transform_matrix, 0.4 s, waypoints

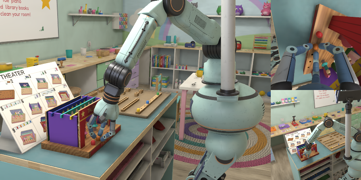R 353 496 45, 31 0 -95, 92 -25 30, 21, tips 0 -19 146, 16 9 146, -16 10 147. Base. Camera -120 1361 476, 35 -90 -25, -93 -36 2
matrix: 0.238 0.921 0.309 0.353 0.968 -0.251 0.001 0.496 0.078 0.299 -0.951 0.045; gripper: 0.021; thumb: 0.000 -0.019 0.146; index: 0.016 0.009 0.146; middle: -0.016 0.010 0.147
base: 0.000 0.000 0.000

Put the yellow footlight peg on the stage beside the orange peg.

matrix: 0.225 0.929 0.292 0.336 0.972 -0.236 0.000 0.462 0.069 0.284 -0.956 0.076; gripper: 0.022; thumb: 0.000 -0.020 0.146; index: 0.016 0.009 0.147; middle: -0.017 0.010 0.147
